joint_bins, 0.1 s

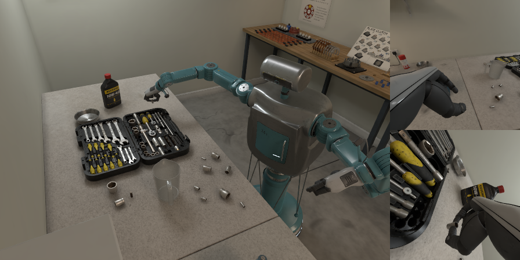R joints 72 99 -62 82 57 -62 27, 393 -764 917, -24 -32 -92, 77 -63 2, 3, tips 18 33 106, 19 57 108, 7 44 64. L joints 86 62 -16 81 96 -101 27, 519 394 1143, -6 -61 -79, -100 9 0, 17, tips 15 -24 124, 15 -70 126, 7 -43 74. Torso joints 192. Base. Camera 1230 618 1807, -54 -62 -57, -76 65 1

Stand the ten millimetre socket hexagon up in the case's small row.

126 130 129 145 118 121 135 1 128 128 128 128 128 128 128 128 128 128 128 128 128 128 128 128 43 128 128 128 128 128 128 128 128 128 128 128 128 128
